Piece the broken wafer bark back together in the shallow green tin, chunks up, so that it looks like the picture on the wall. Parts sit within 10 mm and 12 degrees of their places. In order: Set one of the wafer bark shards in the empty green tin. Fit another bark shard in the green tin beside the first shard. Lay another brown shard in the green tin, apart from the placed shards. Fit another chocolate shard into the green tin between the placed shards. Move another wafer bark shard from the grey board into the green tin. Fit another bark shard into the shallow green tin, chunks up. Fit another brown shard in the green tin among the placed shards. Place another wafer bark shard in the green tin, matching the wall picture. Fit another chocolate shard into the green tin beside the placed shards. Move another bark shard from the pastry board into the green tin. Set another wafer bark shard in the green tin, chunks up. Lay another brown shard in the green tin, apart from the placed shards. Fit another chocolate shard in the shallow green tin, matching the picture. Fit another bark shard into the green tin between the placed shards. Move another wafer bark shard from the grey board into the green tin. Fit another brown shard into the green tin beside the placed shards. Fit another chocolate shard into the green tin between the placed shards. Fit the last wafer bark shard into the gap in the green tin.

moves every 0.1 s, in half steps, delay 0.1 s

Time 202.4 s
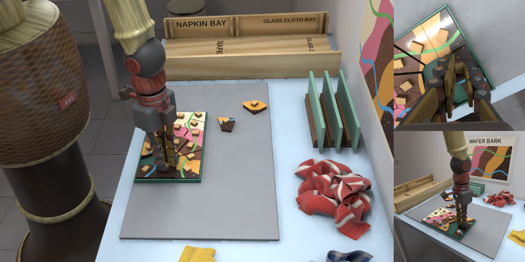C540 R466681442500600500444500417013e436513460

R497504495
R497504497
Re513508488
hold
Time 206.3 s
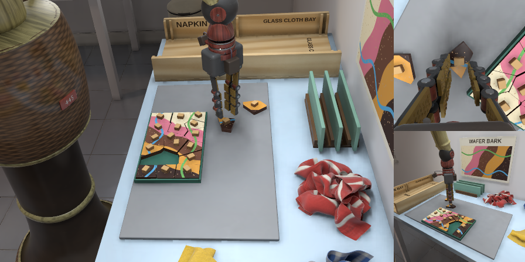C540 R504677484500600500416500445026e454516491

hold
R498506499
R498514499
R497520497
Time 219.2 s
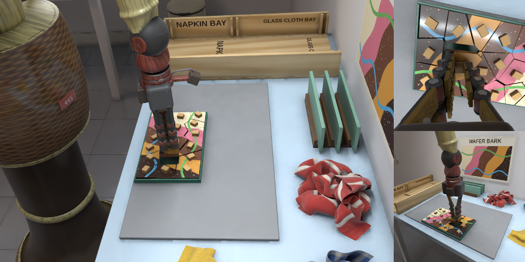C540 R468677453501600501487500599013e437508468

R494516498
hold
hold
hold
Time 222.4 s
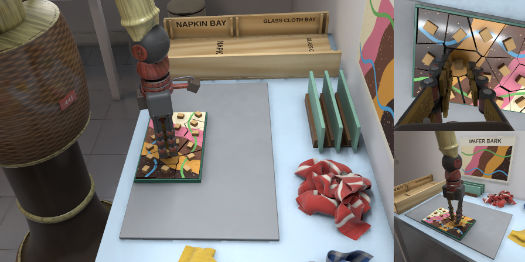C540 R468678453500600500488500599022e438511467

R521422521500500500540
R529418528500500500540
R533418532500500500540
R538418533500500500540
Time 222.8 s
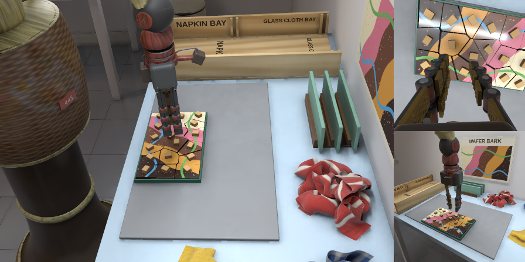C540 R472663458500600500488501599034e433499474

R538420536502500501540
R536422534503500500540
R530428529503500500540
R524438521500500500540
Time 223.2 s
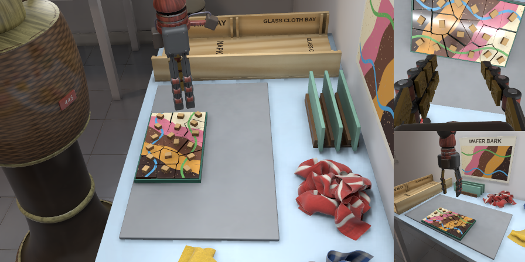C540 R481647465501600500488500599069e428490482

R515450516500500500540
R509464511500500500540
R503476505503500500540
R502486501501500498532
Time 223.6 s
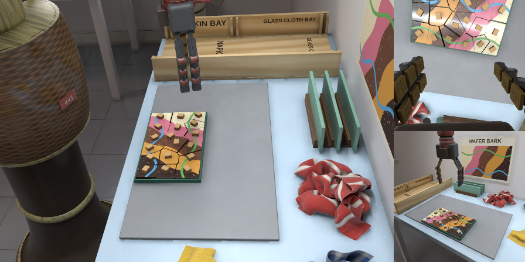C540 R484638468500600500488500599109e424484486

R498492499
R496496499500500500500
hold
hold
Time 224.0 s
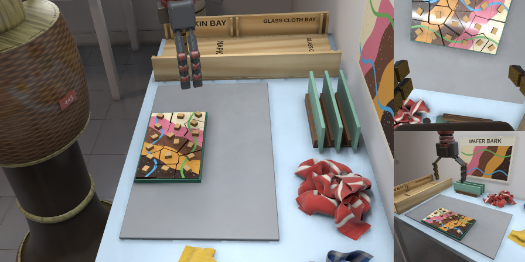C540 R484637468500600500488500599132e423484486

hold
hold
hold
hold
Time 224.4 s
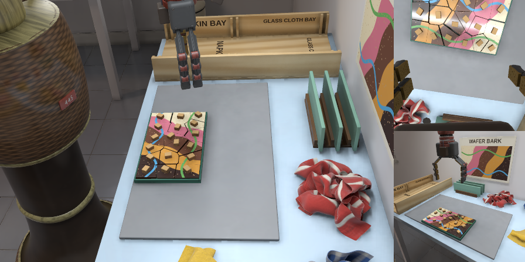C540 R484637468500600500488500599132e423484486

hold
hold
hold
hold
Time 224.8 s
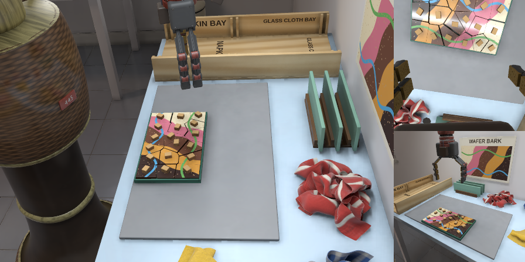C540 R484637468500600500488500599132e423484486

done
